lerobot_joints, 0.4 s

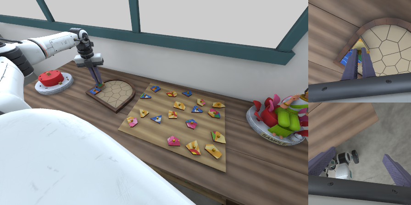R joints -3 106 14 126 -71 89 -116, 320 -366 184, 0 0 -100, -42 -91 0, 128. L joints 87 78 -92 56 -88 85 26, 408 668 62, 0 0 -100, 74 -67 0, 10. Torso joints 326. Base. Head 36 47. Camera 135 46 495, 55 40 -73, 58 -81 0
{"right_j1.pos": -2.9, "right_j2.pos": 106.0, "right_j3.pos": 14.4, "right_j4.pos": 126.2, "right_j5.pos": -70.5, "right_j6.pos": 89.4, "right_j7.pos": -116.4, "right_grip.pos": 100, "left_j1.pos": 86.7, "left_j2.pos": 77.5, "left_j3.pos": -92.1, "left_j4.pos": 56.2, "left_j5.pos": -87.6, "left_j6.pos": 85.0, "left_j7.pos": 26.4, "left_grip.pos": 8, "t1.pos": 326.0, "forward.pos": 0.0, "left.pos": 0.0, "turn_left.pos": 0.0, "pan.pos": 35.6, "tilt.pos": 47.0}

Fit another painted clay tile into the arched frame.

{"right_j1.pos": -2.9, "right_j2.pos": 106.0, "right_j3.pos": 14.3, "right_j4.pos": 126.2, "right_j5.pos": -70.5, "right_j6.pos": 89.4, "right_j7.pos": -116.4, "right_grip.pos": 100, "left_j1.pos": 84.3, "left_j2.pos": 77.0, "left_j3.pos": -92.5, "left_j4.pos": 55.3, "left_j5.pos": -86.5, "left_j6.pos": 82.5, "left_j7.pos": 25.9, "left_grip.pos": 5, "t1.pos": 326.1, "forward.pos": -0.1, "left.pos": 0.0, "turn_left.pos": 0.0, "pan.pos": 35.5, "tilt.pos": 47.0}
